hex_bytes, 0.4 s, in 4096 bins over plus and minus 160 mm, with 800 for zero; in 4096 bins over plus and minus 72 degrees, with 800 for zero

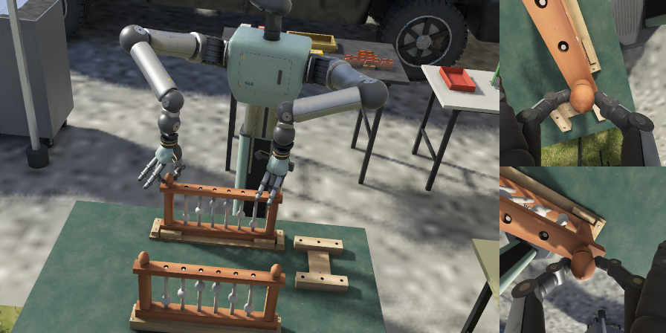R -189 1155 1539, 0 100 0, -87 0 -50, 27, tips 0 -23 145, 23 98 133, 0 22 146, -23 102 130. L 200 1155 1522, 0 100 0, 50 0 87, 26, tips 0 22 144, 23 -100 132, 0 -22 146, -23 -98 133. Base. Camera 2199, 5 57 82, 100 -9 0

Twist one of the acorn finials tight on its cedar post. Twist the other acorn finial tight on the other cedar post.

7FF804803801803D46E938008417E880079985B8007A77D68007A684B804803805806800D43EA38007DF7F88008588428008207F980086884A800800800
